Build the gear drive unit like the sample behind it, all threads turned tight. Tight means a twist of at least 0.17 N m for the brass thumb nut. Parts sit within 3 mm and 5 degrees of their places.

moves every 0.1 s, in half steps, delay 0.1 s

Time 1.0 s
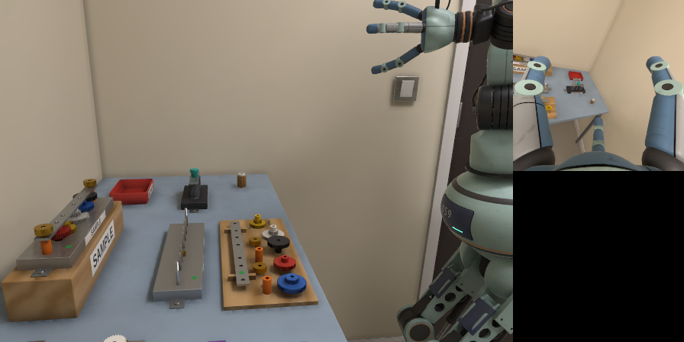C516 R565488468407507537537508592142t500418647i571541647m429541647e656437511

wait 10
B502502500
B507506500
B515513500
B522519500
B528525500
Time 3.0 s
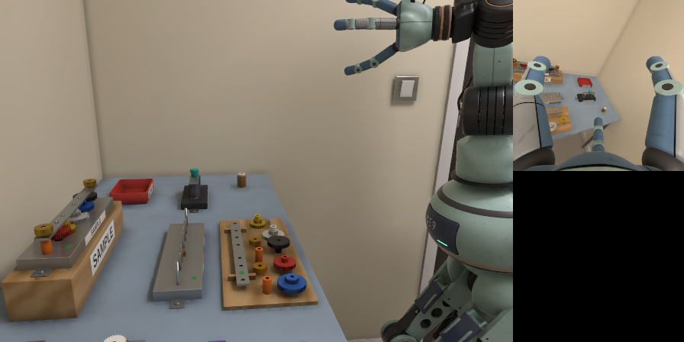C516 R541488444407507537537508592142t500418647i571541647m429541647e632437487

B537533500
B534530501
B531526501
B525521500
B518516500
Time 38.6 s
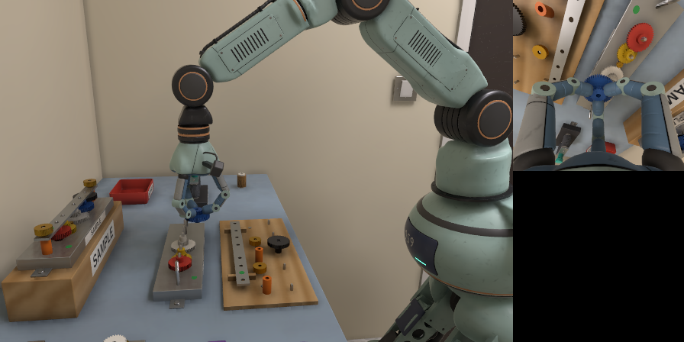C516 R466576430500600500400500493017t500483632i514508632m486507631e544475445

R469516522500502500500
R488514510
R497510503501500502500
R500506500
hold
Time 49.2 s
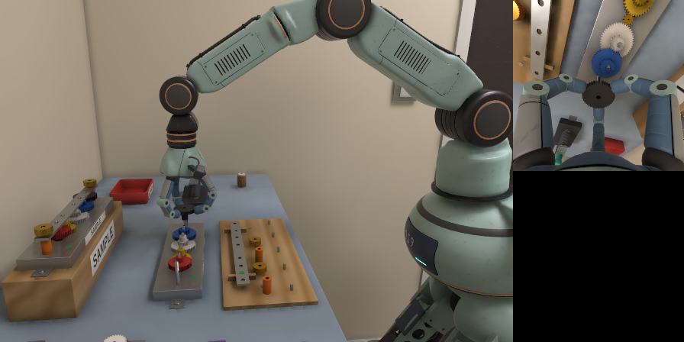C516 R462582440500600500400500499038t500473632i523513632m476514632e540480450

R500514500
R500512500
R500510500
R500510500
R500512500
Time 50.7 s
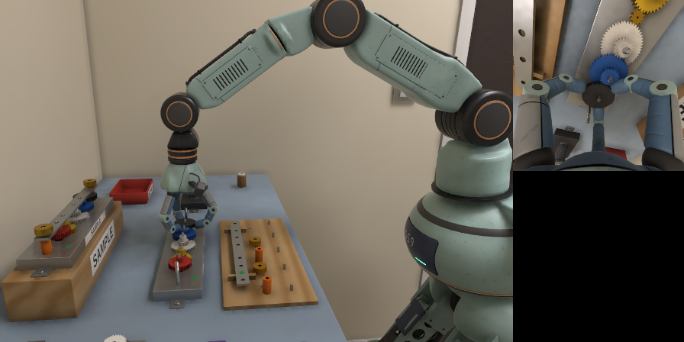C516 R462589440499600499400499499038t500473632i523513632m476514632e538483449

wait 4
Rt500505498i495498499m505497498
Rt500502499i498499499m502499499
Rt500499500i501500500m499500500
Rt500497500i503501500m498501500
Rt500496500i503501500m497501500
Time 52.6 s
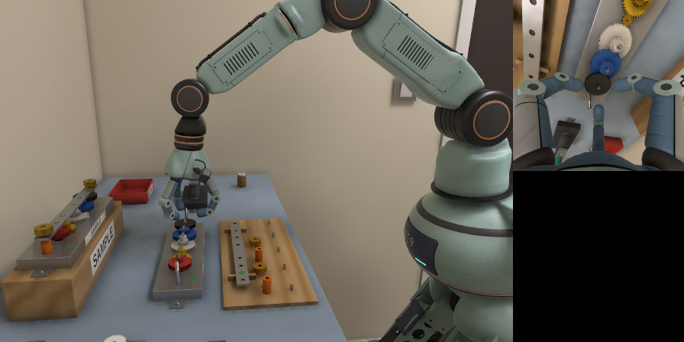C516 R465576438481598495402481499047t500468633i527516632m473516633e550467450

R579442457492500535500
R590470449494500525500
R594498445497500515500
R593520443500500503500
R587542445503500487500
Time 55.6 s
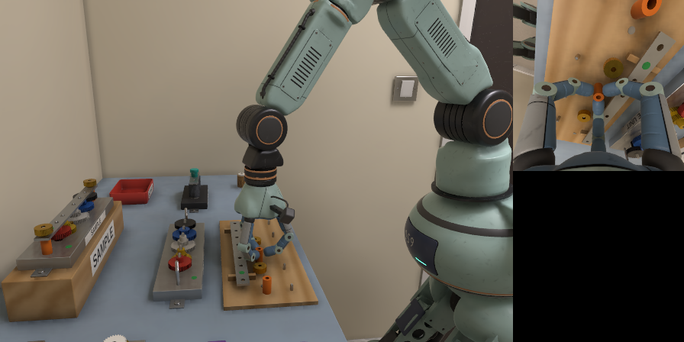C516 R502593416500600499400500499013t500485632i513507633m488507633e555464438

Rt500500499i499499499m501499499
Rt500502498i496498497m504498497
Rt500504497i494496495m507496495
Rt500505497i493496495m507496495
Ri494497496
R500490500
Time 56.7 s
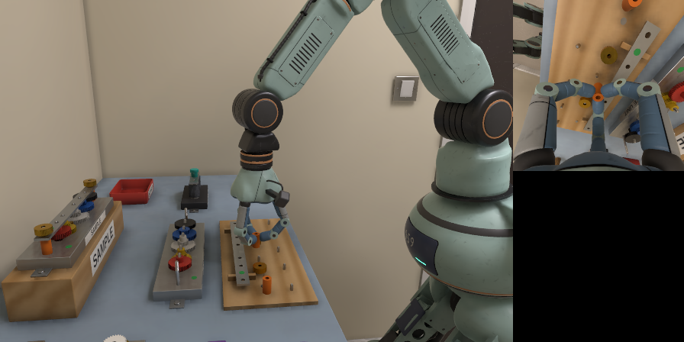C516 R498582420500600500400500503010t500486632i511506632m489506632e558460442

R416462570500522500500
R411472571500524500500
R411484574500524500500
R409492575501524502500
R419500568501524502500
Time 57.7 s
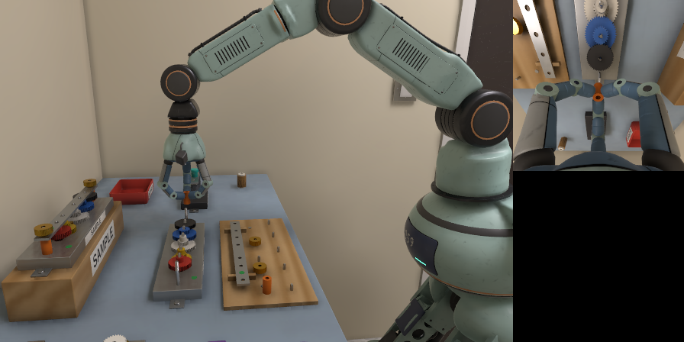C516 R462576450500600500408500540010t500486632i511506632m489506632e541478454

hold
hold
hold
hold
R500502500
R498504501
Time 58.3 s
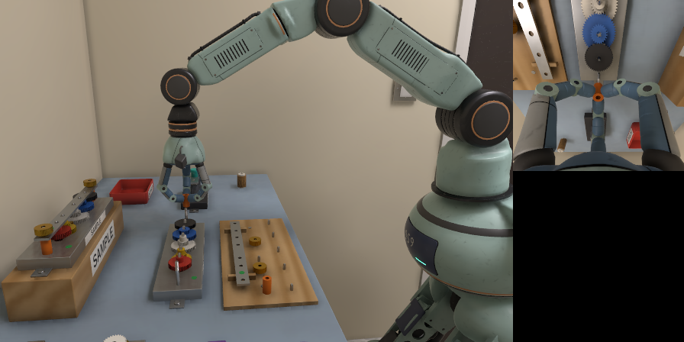C516 R461578450500600500408500540010t500486632i511506632m489506632e540478454

R498508501
R500510500
R500512500
R500512500
R500512500
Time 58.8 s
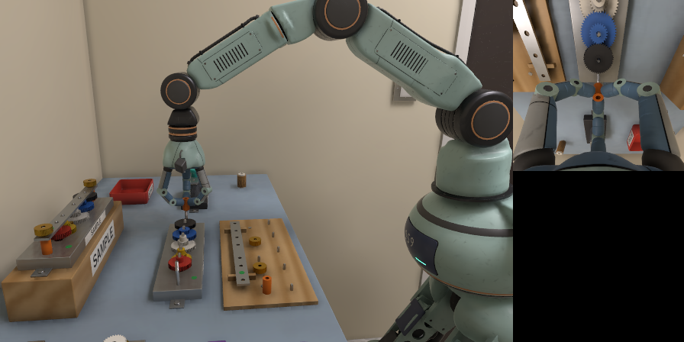C516 R461580450500600500408500540010t500486632i511506632m489506632e540479454

R500512500
R500512500
R500510500
R500510500
R500510500
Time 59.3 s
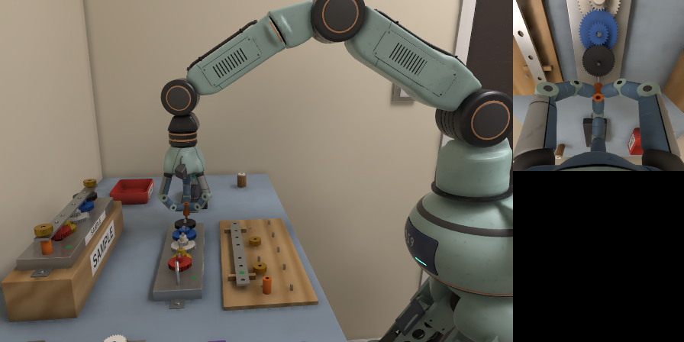C516 R461584450500600500408500540010t500486632i511506632m489506632e539481454

R500512500
R500512500
R500510500
R500510500
R500512500
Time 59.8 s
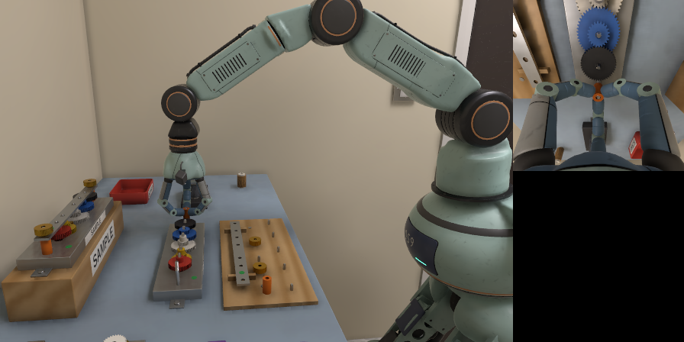C516 R461587450500600500408500540010t500486632i511506632m489506632e538482454

R500512500
R500512500
R500510500
R500510500
R500510500
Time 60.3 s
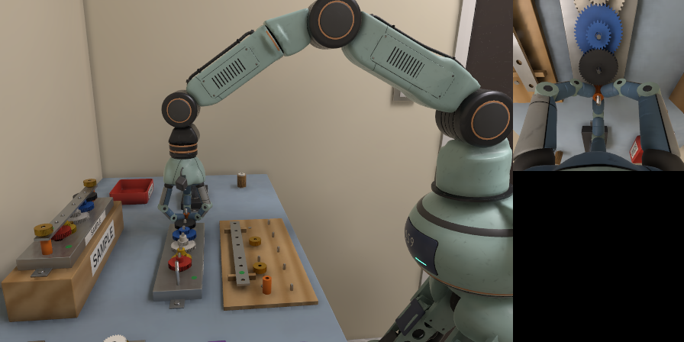C516 R461590450500600500408500540010t500486632i511506632m489506632e537484454

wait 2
Rt500503499i495499498m505497497
R500502500t500501499i498499499m502499499
Rt500499500i501500500m499500500
Rt500497500i503501500m497502500
Rt500496500i503502500m497502500
hold
Ri502502500m497502500
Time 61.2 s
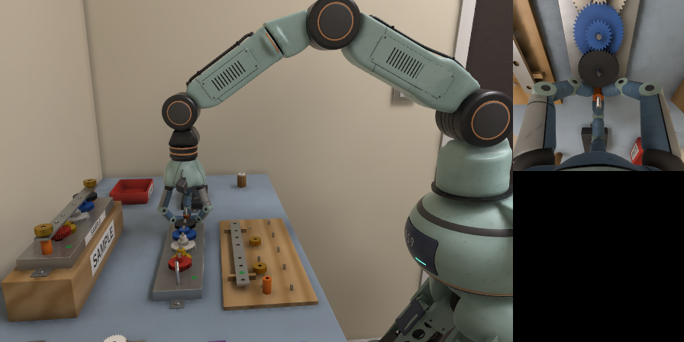C516 R461590450500600500408500540017t500483632i514507632m486508632e537484454

hold
R500498500t500499501i502501501
R500488500m499501501
R500474500498500501500
R503450497496498514500
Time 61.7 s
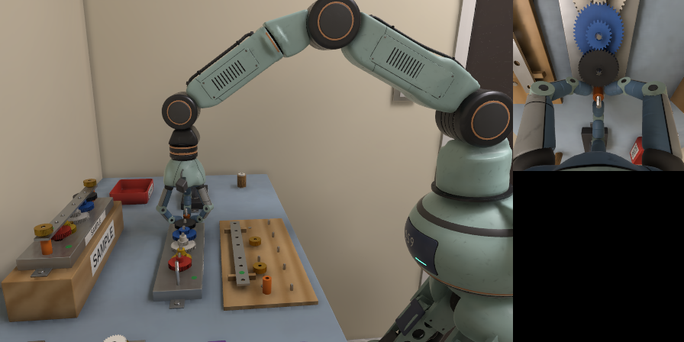C516 R461588450499600500408499540022t500481633i516509633m484509633e538483454

R511432491494494525500
R534432462494488533500
R557448431493484536500
R569470414496480534500
R573492405498480530500
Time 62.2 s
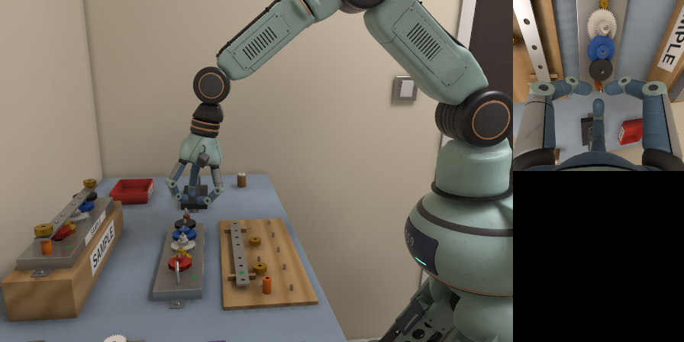C516 R469573439473596493408477531022t500481633i516509633m484510633e557459451

R573506405501480520500
R572512404503480513500
R572520404505480503500
R570524402508480494500
R567528405512480483500
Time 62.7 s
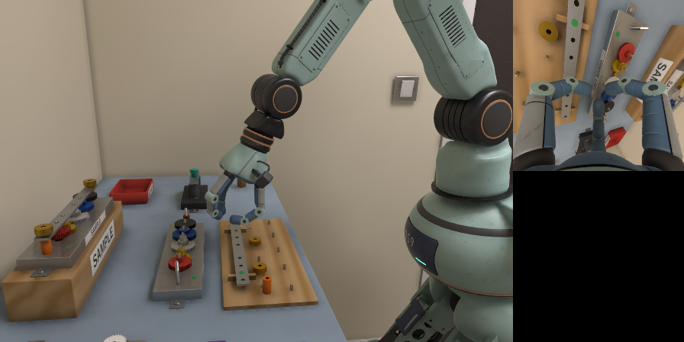C516 R489576413462592489408464513022t500481633i516509633m484510633e566454441

R564532407514480476500
R553534422513480469500
R544532436512480464500
R527528457510486464500
R514520476508490468500
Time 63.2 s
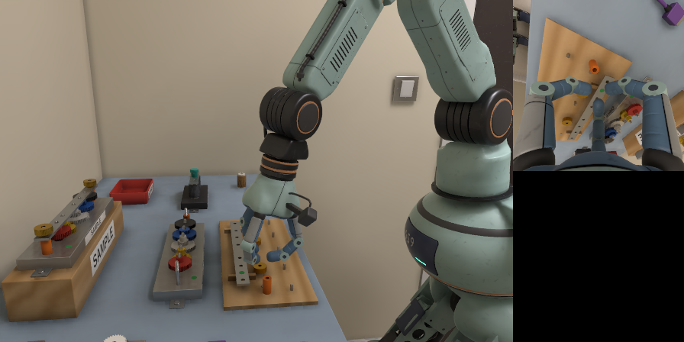C516 R505585392491600498401491491022t500481633i516509633m484510633e561462429

R504512489503496482500
R500504497
R501500502500500500500
hold
hold
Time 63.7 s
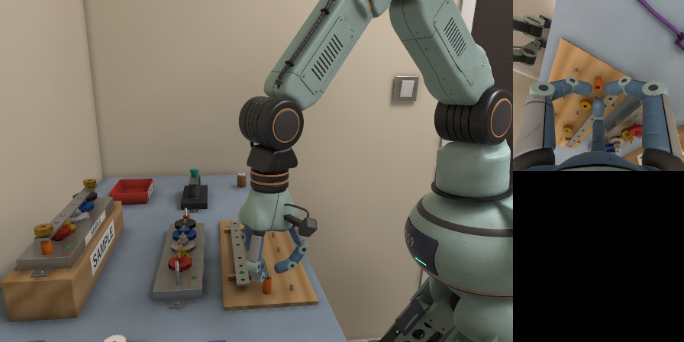C516 R506586391499600500401499489022t500481633i516509633m484510633e559465427

R500506500
R500514500
R500524500
R500528500
R500520500
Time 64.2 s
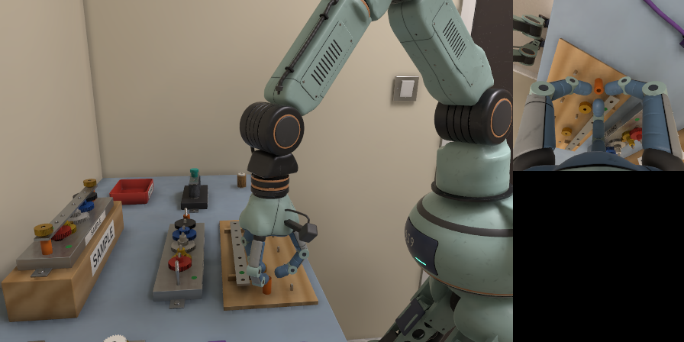C516 R506590391500600500401499489022t500481633i516509633m484510633e557467426

R500512500
R500506500
hold
hold
Rt500505500i495498500m504497500
hold
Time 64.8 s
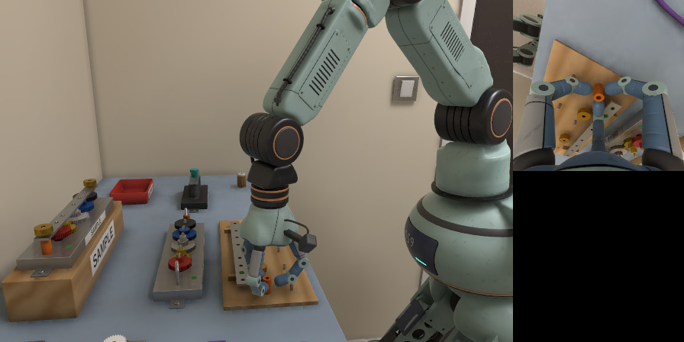C516 R506593391499600500401499489022t500481633i516509633m484510633e556468425

Rt500505500i495498500m505497500
Rt500504500i495497500m505498500
Rt500504500i498498500m501500500
Rt500501499i498498498m503499498
Rt500502497i495497495m506497495
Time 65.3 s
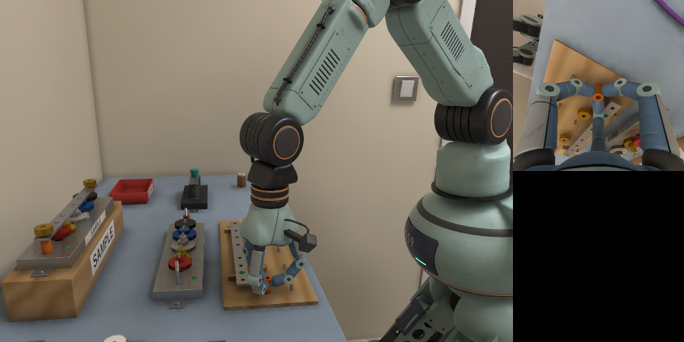C516 R506592391499600500401499489011t500487633i512507634m488507634e556468425

Rm506496495
Rm505497496
R500490500i496498497m504497497
R496478501
R480462501
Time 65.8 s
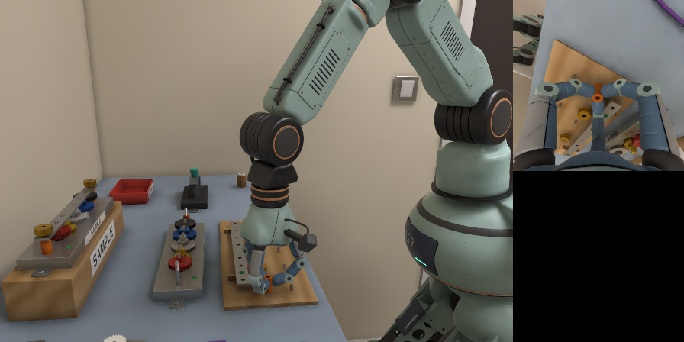C516 R505590391499600500401499489010t500486632i511506632m488506632e557467426

R457452501
R429450501
R409456501
R399462502
R397468503t500504498i495498498m505497497
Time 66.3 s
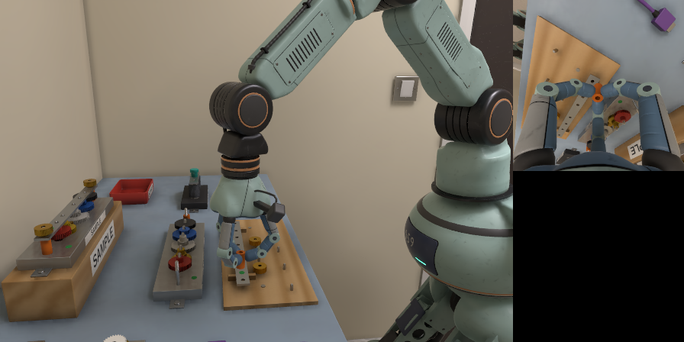C516 R489579391500600500401500489010t500486632i511506632m488506632e552471428

R407478503500500500500m506497497
R422490501t500504497i494497496m506497496
R450502499m507496496
R472510500
R488512502t500504498
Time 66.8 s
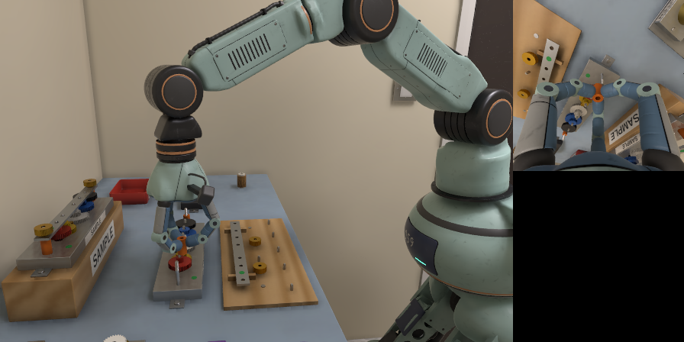C516 R469576391500600500401500489010t500487631i511506632m489506632e543484427

R497510500
R500504500
hold
R500500500
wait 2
R499502498
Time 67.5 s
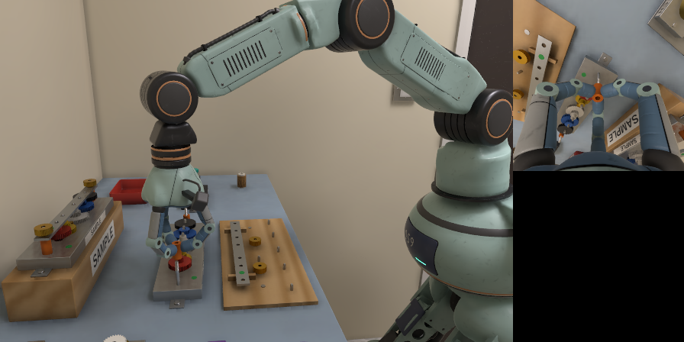C516 R468577391500600500401500489010t500487632i511506632m489506632e542485426

hold
R499506498
R499508498
R500510500
R500510500
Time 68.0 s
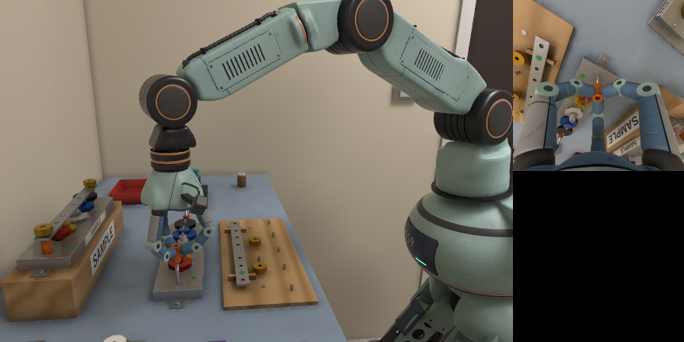C516 R468579391500600500401500489010t500487632i511506632m489506632e542486426

R500512500
R500512500
R500510500
R500510500
R500510500
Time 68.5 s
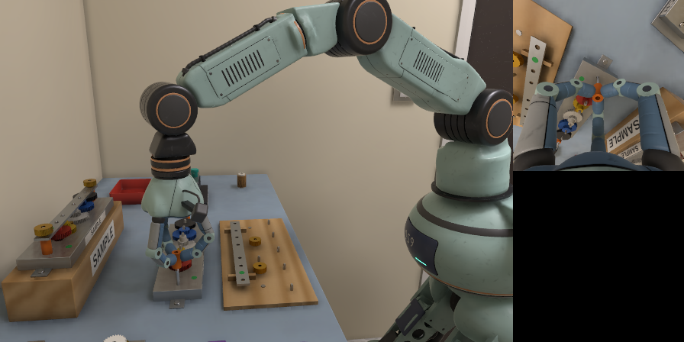C516 R468582391500600500401500489010t500487632i511506632m489506632e541488426

R500512500
R500510500
R500510500
R500514500
R500500500
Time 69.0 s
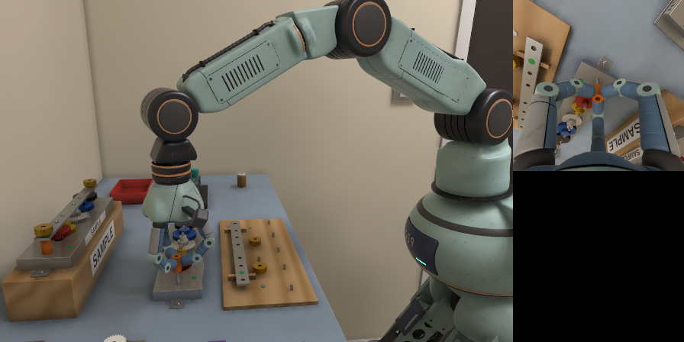C516 R468584391499600500401499489010t500487631i511506631m489506632e541488426

Ri494498498m506496496
hold
R500502500
hold
hold
hold
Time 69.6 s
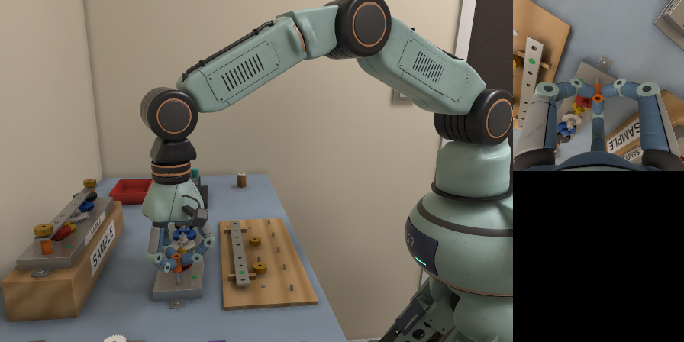C516 R468583391500600500401500489010t500487632i511506632m489506632e541488426

hold
R500504500
R500508500
R500512500
R501516502
R500518500
R497496500
R499484498
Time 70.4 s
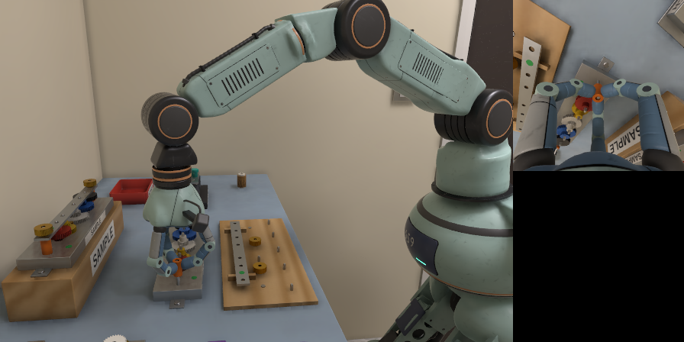C516 R468585391500600500401500489010t500486632i510506632m488506632e540489426

hold
hold
hold
Ri495497496
R501500502
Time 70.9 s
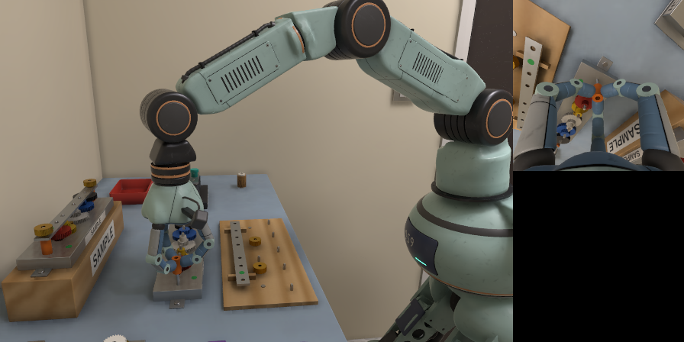C516 R468584391500600500401500489010t500487632i510506632m488506632e541488426

hold
R500504500
R500508500
R500510500
R500512500
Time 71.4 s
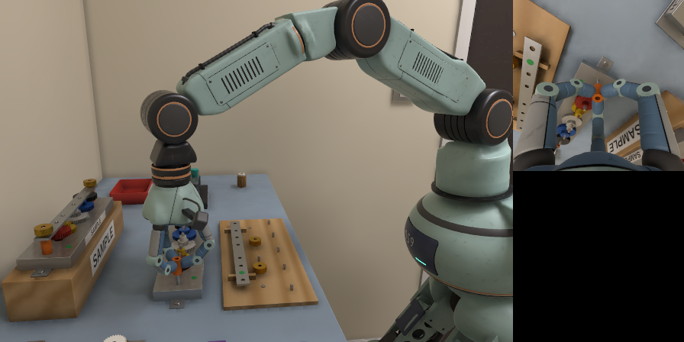C516 R468585391500600500401500489010t500487632i510506632m488506632e540489426

R500512500
R500512500
R500510500
R500510500
R500512500
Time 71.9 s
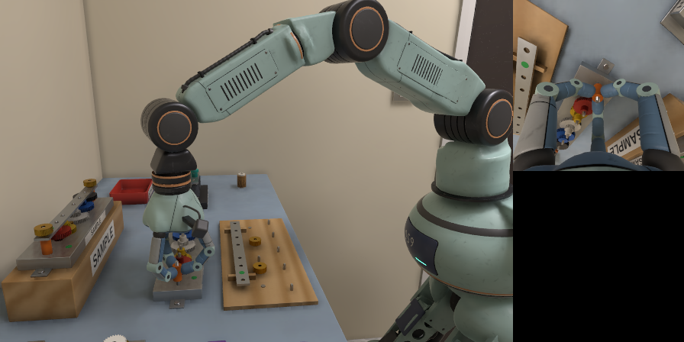C516 R468588391500600500401500489010t500487632i510506632m488506632e540490425

R500512500
R500510500
hold
hold
Rm505496497
Rt500502499i498499499m503498499
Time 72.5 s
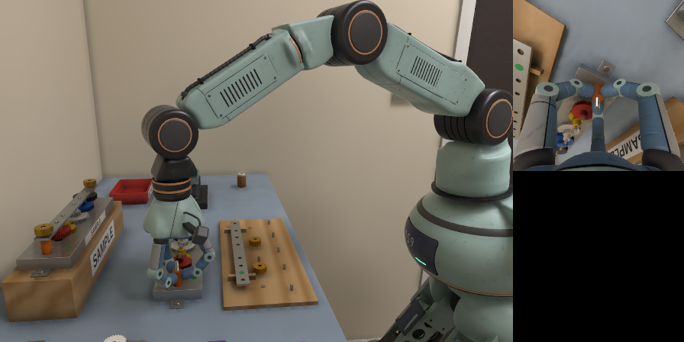C516 R468590391500600500401500489011t500486632i511506632m488506632e539491425

Rt500499500i501500500m499500500
Rt500497500i502501500m498501500
Rt500496500i503502500m497502500
hold
Ri503502500
Rm499501500
R500498500m499501500
R500490500
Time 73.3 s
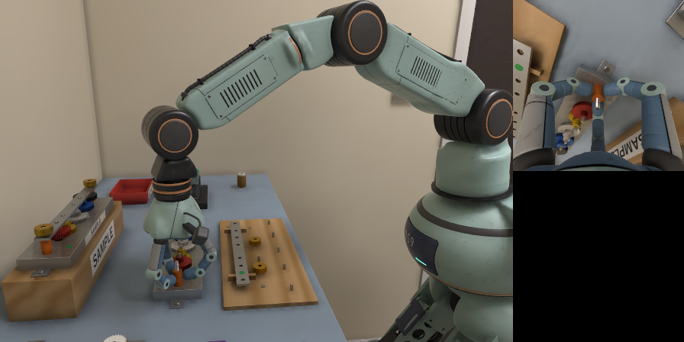C516 R468590391500600500401500489019t500482632i515509632m485508632e539491425

R500480500t500499501
R501458502496500514500
R505434503488500533500m500501500
R520418522484500547500
R538414547483500549500
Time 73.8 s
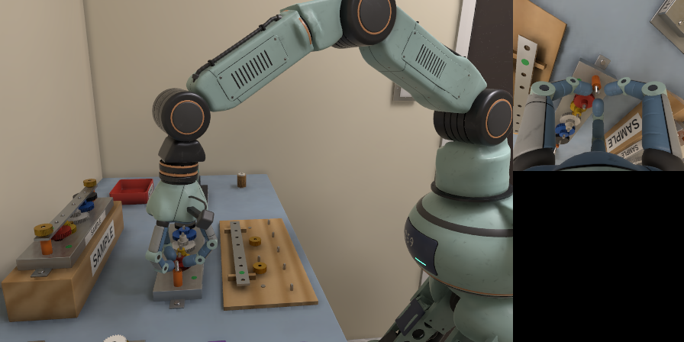C516 R468579392484599494402483489021t500481633i516509632m484509632e550472430

R555444571484500541500
R566492588489500527500
R565532594496500508500
R563554591505500491500
R548562572511500473500
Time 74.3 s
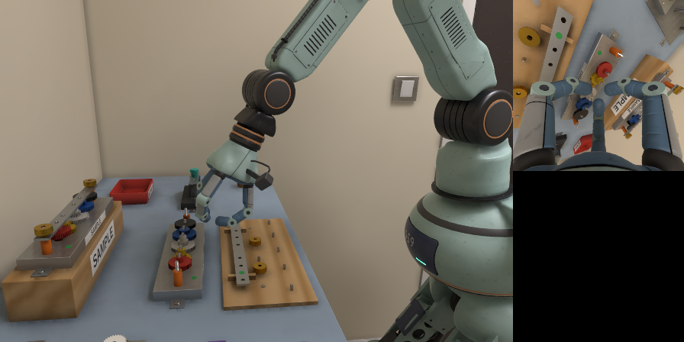C516 R484575415461591485409460492021t500481633i516509632m484509632e564455444

R535562554515500457500
R519552533517500451500
R505536516518500449500
R501520504514500466500
R500508500506500485500
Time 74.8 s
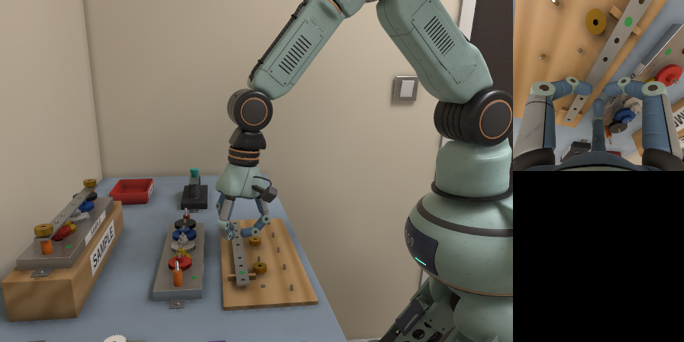C516 R490587424497600498401497489021t500481633i516509632m484509632e552465442

hold
hold
R500508500t500498500i503501501m498501501
R500520500t500488501i510506500m490506500
R500530500t500489501
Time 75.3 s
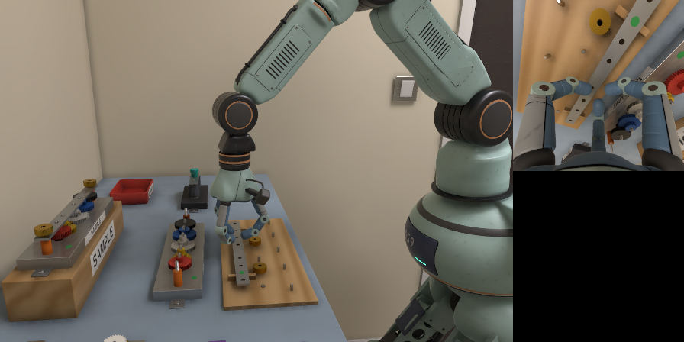C516 R490589424500600499401500489028t500477633i519511633m482511633e551467442

R500532500i507504500
R500526500t500498499
R499516498
R500508500
hold
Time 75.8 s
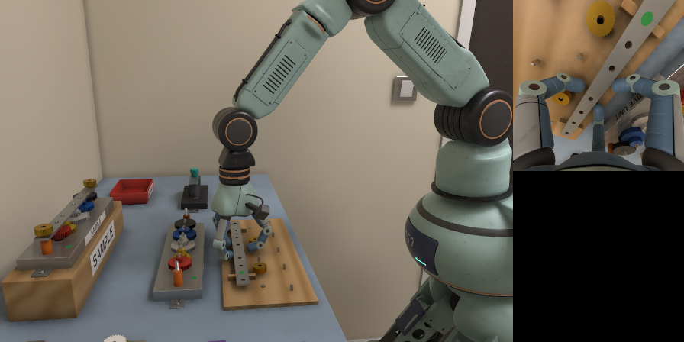C516 R490595423500600499401500489043t500470633i525515632m474515632e548470441

R500500500
hold
Rt500502500i496498500m504497500
hold
Rt500505500i496498500m504497500
Rt500505500i496498500m504498500
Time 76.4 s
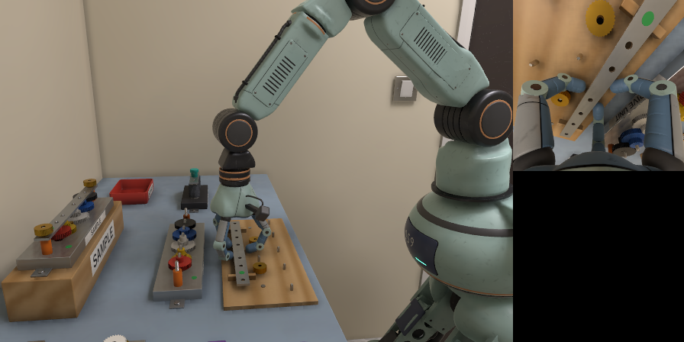C516 R490595424500600499401500489035t500474633i522513632m478512632e548470441

Rt500505500i496498500m504498500
Ri496497500m504498500
Rt500498500i496497500m500499500
Ri496497500m499500500
Ri495497500
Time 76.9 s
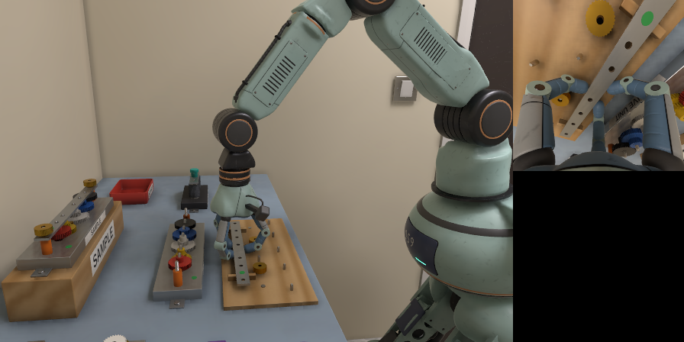C516 R490595424500600499401500489030t500474633i517510633m480511633e548470441

Rt500503499i499499499m502499499
Rt500506498i498498497m505497497
Ri498498497m506497497
R500498500t500505498i497497497
R500482500m502497499
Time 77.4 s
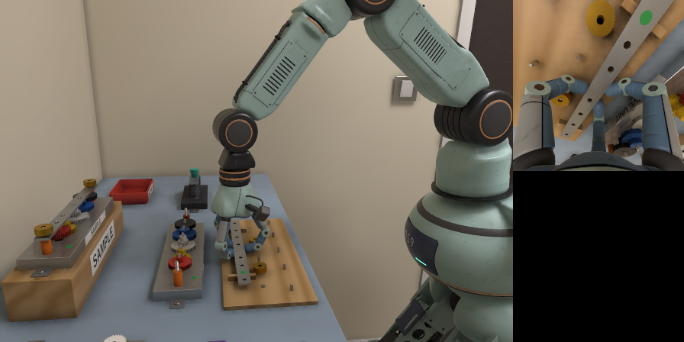C516 R490595424500600499401500489025t500476633i515510632m484510631e548470441

R492464499
R458446495i498496499
R418436491
R394446490
R392462490
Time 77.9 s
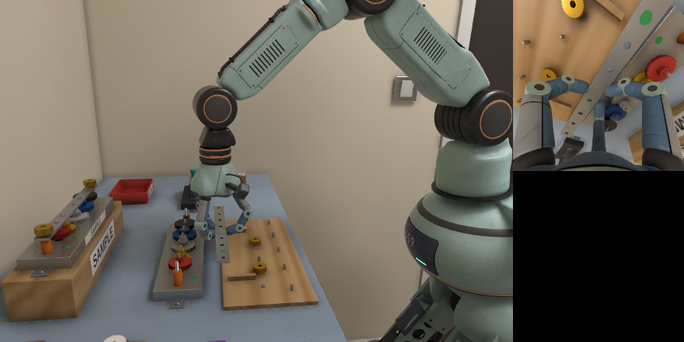C516 R472581422500600499401500489024t500476633i515510632m484510631e546473441

R420488493
R453506496
R480512498
R494510499
hold
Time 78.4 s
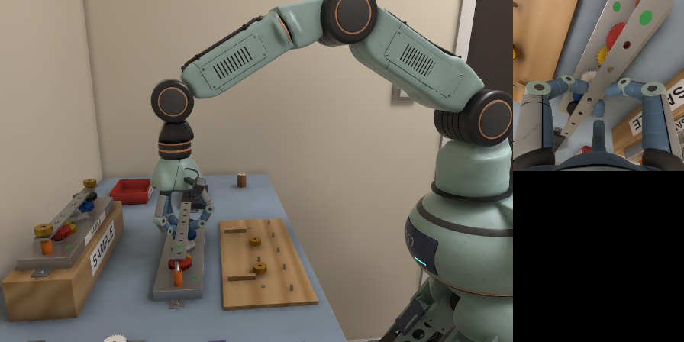C516 R463582421500600499401500489024t500476633i515510632m484510631e539482441

Ri499496499m500497500
hold
hold
R499500498502500499500
R497500497502502496500
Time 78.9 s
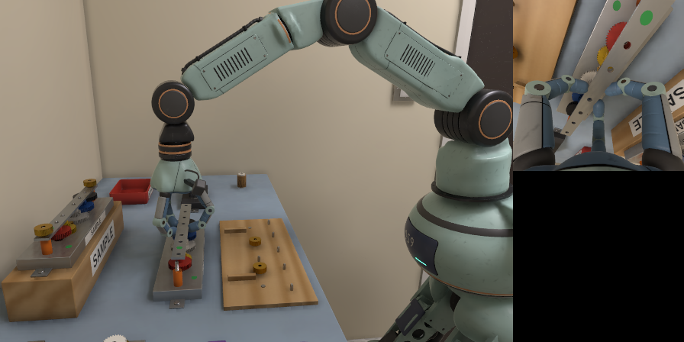C516 R463582421501600500401501489025t500476633i515509632m483510632e539483440

R497502497502502493500
R499506498502502496500
R500508500
R500508500
R500508500
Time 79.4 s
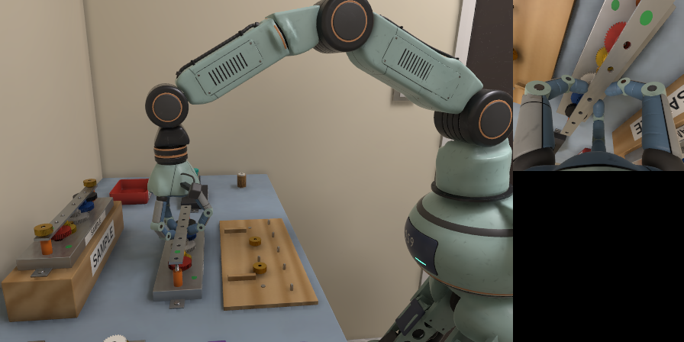C516 R463584420503600501401503490025t500476633i515509632m483510632e538486440

R500508500
R500506500
R501506502
R501508502
R500508500
